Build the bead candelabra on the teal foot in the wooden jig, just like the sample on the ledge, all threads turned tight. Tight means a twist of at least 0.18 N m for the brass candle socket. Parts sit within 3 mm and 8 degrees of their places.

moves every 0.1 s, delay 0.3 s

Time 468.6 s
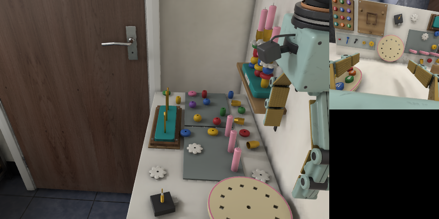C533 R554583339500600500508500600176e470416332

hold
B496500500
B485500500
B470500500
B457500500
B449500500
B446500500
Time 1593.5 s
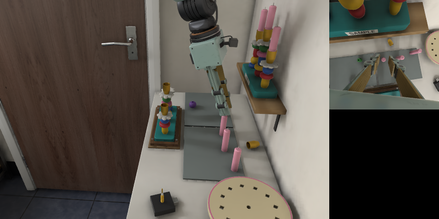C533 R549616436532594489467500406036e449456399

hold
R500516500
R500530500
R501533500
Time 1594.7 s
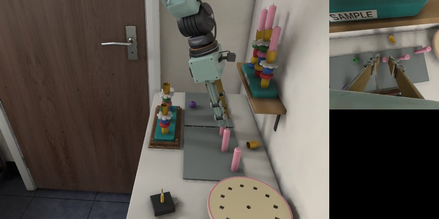C533 R549628436532594488467500406034e453464401

hold
hold
R500491500500500500493
R500484500500500500504
R499490499
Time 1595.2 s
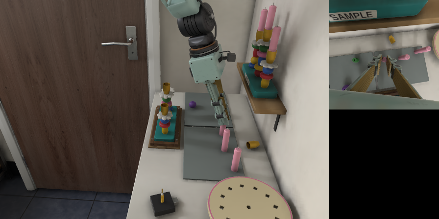C533 R550628436532594488467500406019e453464401

R500504499
R501512500500500500500
R501510500
R500506500
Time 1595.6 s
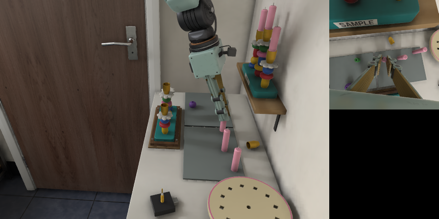C533 R549625436532594488467500406019e452462401

hold
hold
hold
R500501500500500500511
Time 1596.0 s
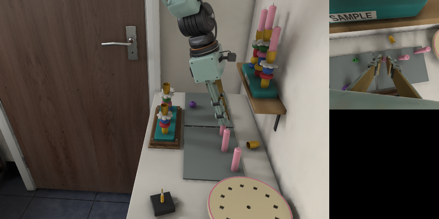C533 R550628436532594488467500406019e453464401

hold
hold
hold
hold
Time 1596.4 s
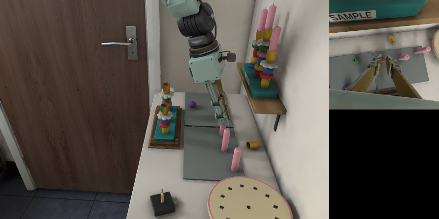C533 R549628436532594489467500406022e453464401

hold
hold
hold
hold
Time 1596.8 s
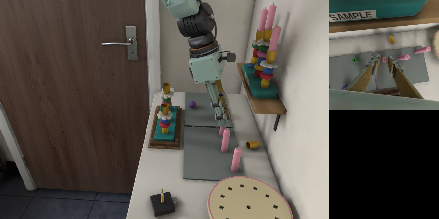C533 R549628436532594489467500406030e453464401

hold
R500483500
R500467500500500500506
R499466500
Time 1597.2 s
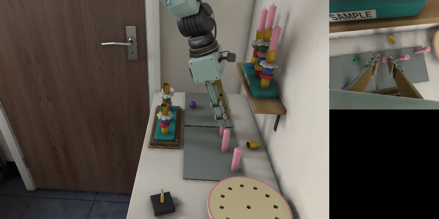C533 R549628436532594489467500406030e453464401

R500480500
R500493500
hold
hold
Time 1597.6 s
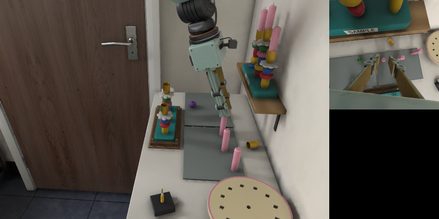C533 R549616436532594489467500406036e449457399

hold
hold
hold
R501516500
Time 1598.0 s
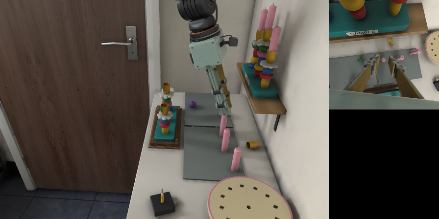C533 R549616436532594489467500406036e449456399

R501530500
R501533500
R499522500
R500510501
hold
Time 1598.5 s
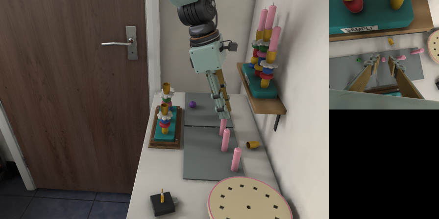C533 R550625436532594488467499406036e452462401

hold
R499499500500500500478
hold
hold
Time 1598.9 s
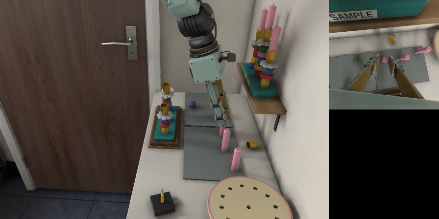C533 R550628436532594489467500406036e453464401

hold
hold
hold
R500500500500500500493
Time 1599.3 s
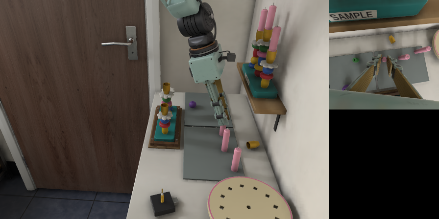C533 R549628436532594488467500406018e453464401

R500500500500500500504
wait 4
R500491500
R500484500
R500490499
R501504499
R501512500
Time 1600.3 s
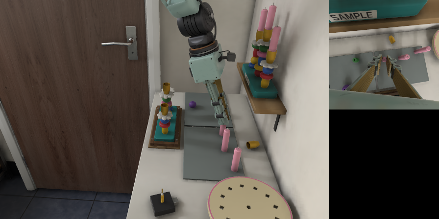C533 R550626436533594488467500406018e451462401

R500510500
R500506500
hold
hold
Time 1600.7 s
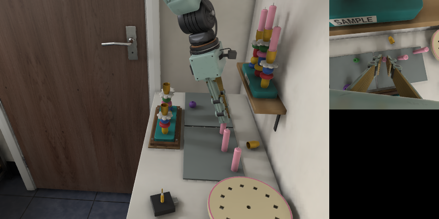C533 R550627436532594488467500406018e453464401

hold
R500501500500500500511
hold
R500500500
hold
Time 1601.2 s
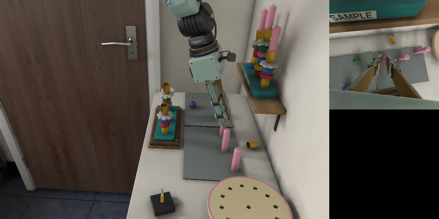C533 R550628436532594488467500406018e453464401

hold
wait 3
R500483500
R500468500500500500506
R499467500
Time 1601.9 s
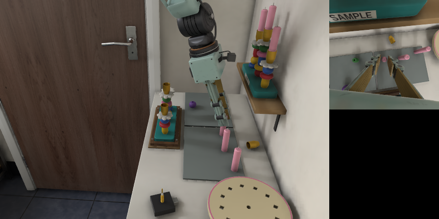C533 R550628436532594488467500406030e453464401

R500481500
R500493500
hold
hold
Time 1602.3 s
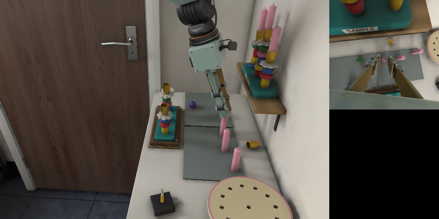C533 R549617436533594489467500406036e449457399

hold
hold
hold
R500515500
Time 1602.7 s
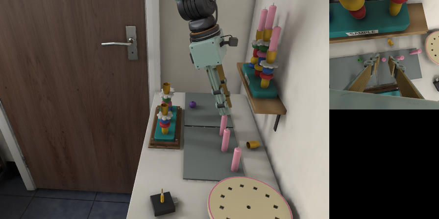C533 R549616436532594488467500406036e449456399

R501530500
R501533500
R500522500
R500509500
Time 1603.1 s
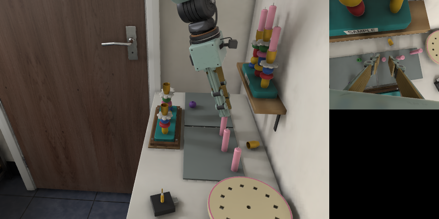C533 R550622436532594488467500406036e451460400

hold
hold
R499500500501500500478
R500501500
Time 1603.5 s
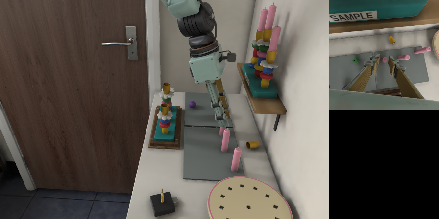C533 R550628436532594488467500406036e453464401

hold
hold
hold
hold
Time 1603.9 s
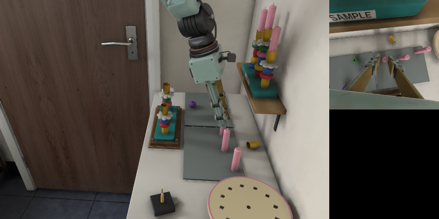C533 R550628436532594489467500406019e453464401

R500500500500500500493
R500500500500500500504
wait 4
R500491500
R500484500
R499490500
R500504500
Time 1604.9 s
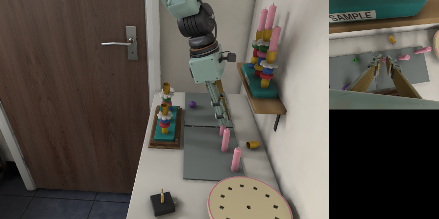C533 R550628436532594489467500406018e452463401

R500512500
R500510500
R500506500
hold
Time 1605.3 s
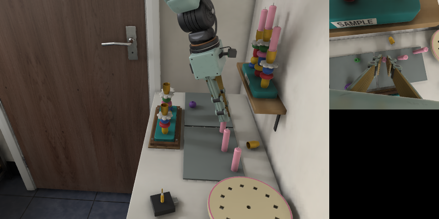C533 R550626436532594489467500406018e452463401

hold
hold
hold
R500500500500500500511
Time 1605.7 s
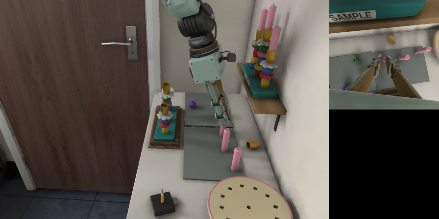C533 R550628436532594489467501406018e453464401

hold
hold
hold
hold
hold
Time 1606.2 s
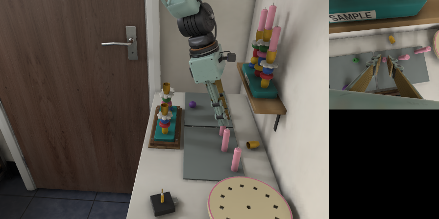C533 R550628436532594489467501406030e453464401

R500483500
R500468500500500500506
R499467500
R500480500
R500493500
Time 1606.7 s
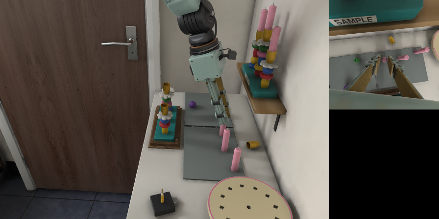C533 R549619436533594489467501406030e451459400

hold
hold
R500500500
hold
